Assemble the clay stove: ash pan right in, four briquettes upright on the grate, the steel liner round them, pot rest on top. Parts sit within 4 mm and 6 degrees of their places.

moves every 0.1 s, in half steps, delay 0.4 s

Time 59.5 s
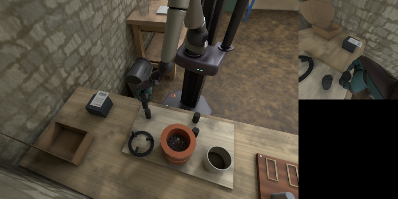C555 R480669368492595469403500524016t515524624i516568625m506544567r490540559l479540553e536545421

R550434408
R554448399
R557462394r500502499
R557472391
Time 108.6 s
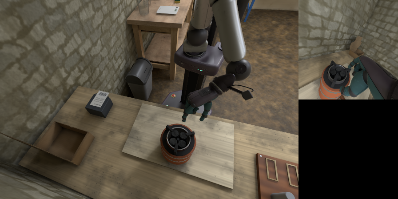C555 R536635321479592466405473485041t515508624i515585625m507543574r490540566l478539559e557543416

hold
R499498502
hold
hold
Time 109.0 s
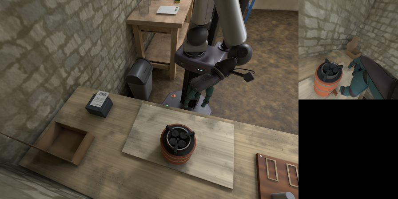C555 R538632330479592467405473485041t515508624i515585625m507543574r490540566l479539559e558541423

hold
hold
hold
hold
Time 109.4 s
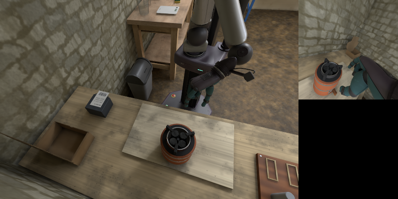C555 R538632330479592467405473485041t515508624i515585625m507543574r490540566l479539559e558541423

hold
hold
hold
hold
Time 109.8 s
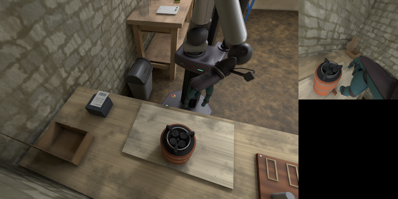C555 R538632330479592467405473485041t515508624i515585625m507543574r490540566l479539559e558541423

done
